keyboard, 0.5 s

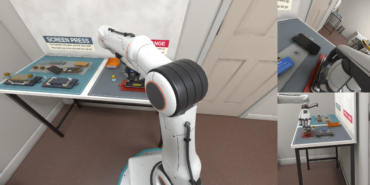R -7 424 529, -1 100 0, 100 1 -10, 14, tips 24 42 155, 24 91 156, 9 64 89, -14 60 80, -31 60 73. Camera 457, 0 71 71, 100 0 0

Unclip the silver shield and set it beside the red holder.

> a46 r12 s12 q12 x14
